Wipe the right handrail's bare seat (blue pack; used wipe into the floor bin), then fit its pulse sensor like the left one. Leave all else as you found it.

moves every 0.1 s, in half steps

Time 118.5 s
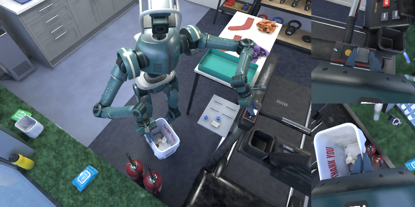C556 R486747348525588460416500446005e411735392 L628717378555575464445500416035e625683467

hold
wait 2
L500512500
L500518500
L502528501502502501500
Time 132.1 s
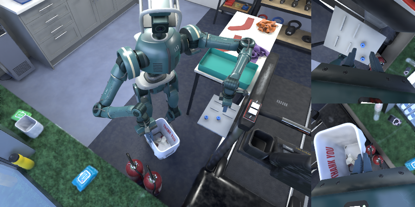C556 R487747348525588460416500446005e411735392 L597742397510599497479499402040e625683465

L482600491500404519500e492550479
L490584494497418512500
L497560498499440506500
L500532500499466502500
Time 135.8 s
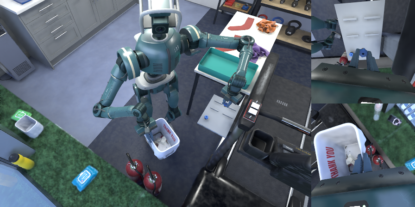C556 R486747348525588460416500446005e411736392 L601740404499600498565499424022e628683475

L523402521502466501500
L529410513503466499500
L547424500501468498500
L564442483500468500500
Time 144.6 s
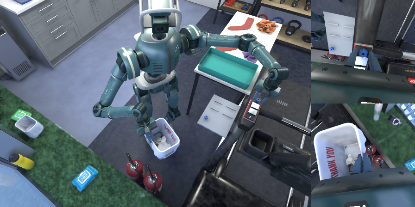C556 R486747348525588460416500446005e411735392 L637717396499600499581500442031e625676469

hold
hold
L499500502502508501500
L499500502502550501500
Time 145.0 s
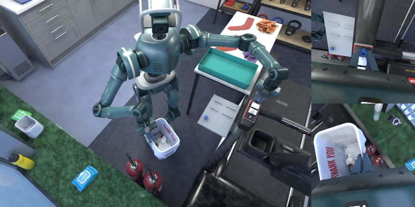C556 R486747348525588460416500446005e411735392 L637717396499600499580500440022e625676469

L499500502500592500500
L499500502502614501500
L500500500502620501500
L500500500500618500500
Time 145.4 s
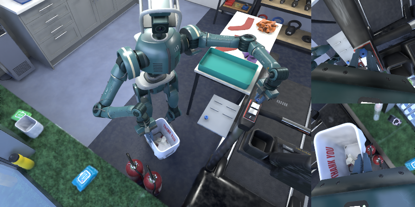C556 R486747348525588460416500446005e411735392 L637717396499600499528499404022e625677469

L500500500500618500500
L500500500502620501500
L500500500502622501500e498496499
L500500500502618501500
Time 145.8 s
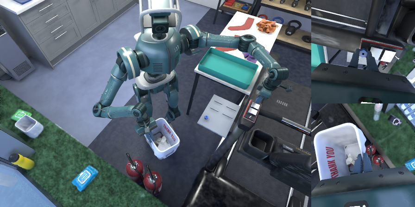C556 R486747348525588460416500446005e411735392 L637717396499600499435498424022e625677469

L500500500502618501500
L500500500500620500500
L500500500499618502500
L498500499502620501500
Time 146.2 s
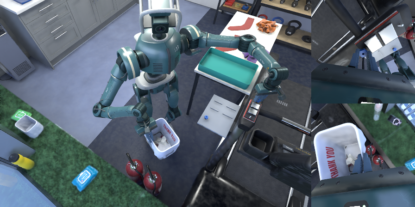C556 R486747348525588460416500446005e411735392 L637717396499600499401499489022e625677469

L498500499502610501500
L498500499501570503500
L498500499502526501500
hold
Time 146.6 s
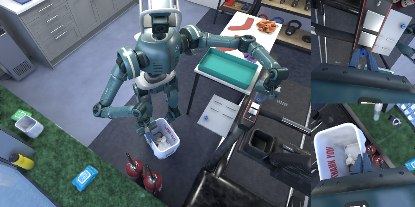C556 R487747348525588460416500446005e411735392 L637717396499600499414500550022e625678469

hold
L498500499501548503500
L498500499501596503500
L498500499501616503500
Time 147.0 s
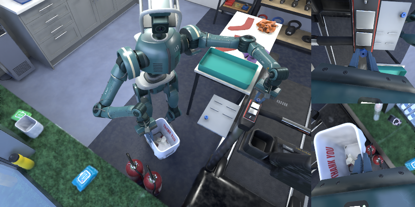C556 R487747348525588460416500446005e411735392 L638717396499600499435501576022e625678468

L498500499501620503500e499496497
L498500499502620501500
L497500501502618501500
L497500501502618501500
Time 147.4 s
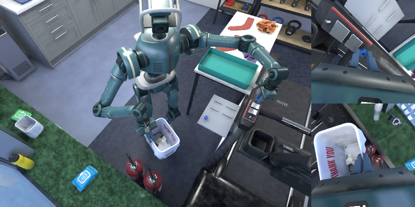C556 R487747348525588460416500446005e411735392 L638717396499600498517502599022e625678469

L497500501502618501500
L497500501502618501500
L497500501502612501500
L497500501502572501500
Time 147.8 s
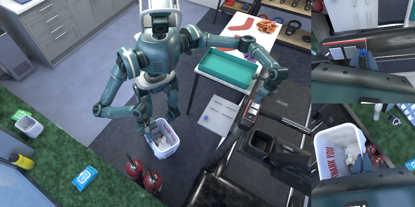C556 R487747348525588460416500446005e411735392 L638717396499600498585502553022e625679469

L497498501502528501512
hold
L499500502
hold
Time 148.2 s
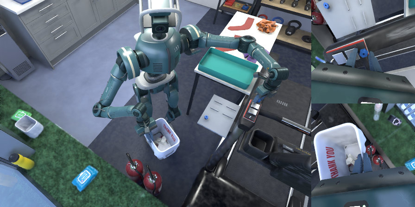C556 R486747348525588460416500446005e411735392 L637717396499600498591502542034e625679468

L502500501500490500500
L502500501500450500500
L500500500501408498500
L500502500501384498500e499494502
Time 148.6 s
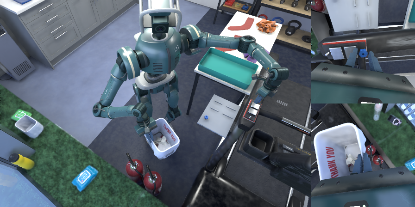C556 R486747348525588460416500446005e411735392 L637717396499600499571502570034e625679468

L500500500500382500500
L500498500500382500500
L500500500500380500500
L500500500500382500500
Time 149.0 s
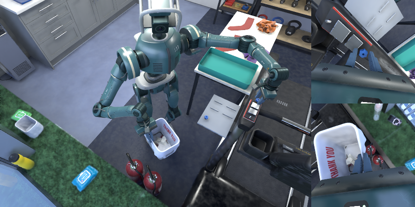C556 R486747348525588460416500446005e411735392 L637717396499600499493501600034e625678468

L500500500500380500500
L499500502500380500500e501494503
L499500502501380498500
L502498501499380497500
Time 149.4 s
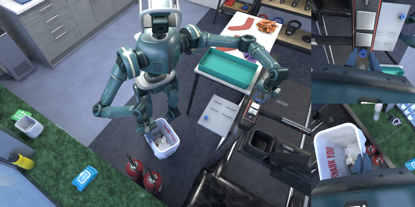C556 R486747348525588460416500446005e411735392 L637717396498600499419499558034e625677468

L500500500501380498500
L500502500500380500500
L500502500500382500500
L500500500500380500500
